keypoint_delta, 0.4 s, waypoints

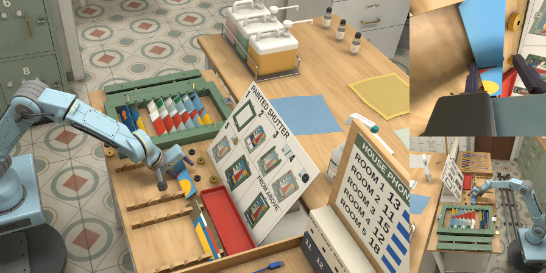R -76 1111 1045, 55 81 19, 76 -58 27, 57. Base. Camera 1968, 1 67 74, 100 -2 0

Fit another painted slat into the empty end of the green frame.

R500500500532476512468525489 B500500500
